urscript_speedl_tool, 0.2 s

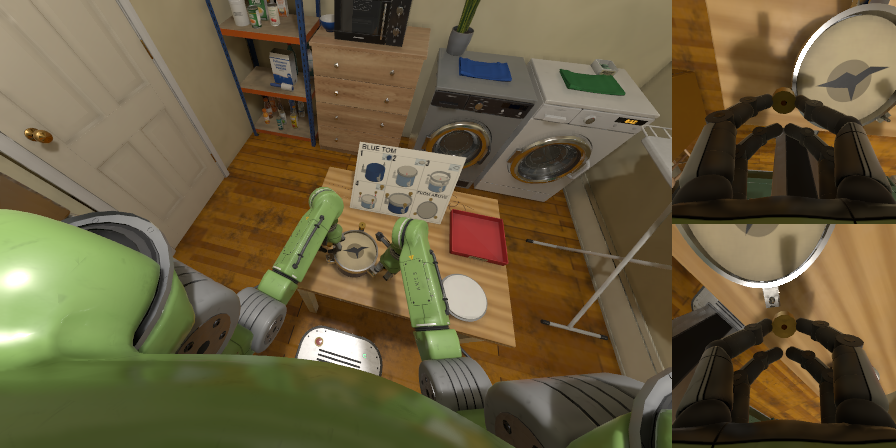R 181 734 257, 0 100 0, 79 0 62, 22, tips 19 -18 147, 18 20 147, -18 9 145, -18 -9 145. L -26 728 341, 0 100 -1, 98 0 -18, 21, tips 18 18 147, 18 -19 147, -18 -9 143, -18 8 144. Base. Camera 1631, 0 86 51, 100 0 0

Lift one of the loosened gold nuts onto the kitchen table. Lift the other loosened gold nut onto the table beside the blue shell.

speedl(in_tool([-0.101, 0.088, 0.108, -0.01, 0.00, 0.50]), a=5) # right
rq_move(242) # right
set_thumb([0.000, 0.010, -0.003]) # right
set_index([0.000, -0.016, -0.005]) # right
set_middle([0.000, -0.014, -0.007]) # right
set_ring([0.000, 0.014, -0.007]) # right
speedl(in_tool([0.215, 0.010, 0.007, 0.00, 0.02, -0.57]), a=5) # left
rq_move(243) # left
set_thumb([-0.004, -0.005, 0.000]) # left
set_index([0.000, 0.000, 0.000]) # left
set_middle([0.000, 0.000, 0.000]) # left
set_ring([0.000, 0.000, 0.000]) # left
set_base([0.000, 0.000, 0.00])
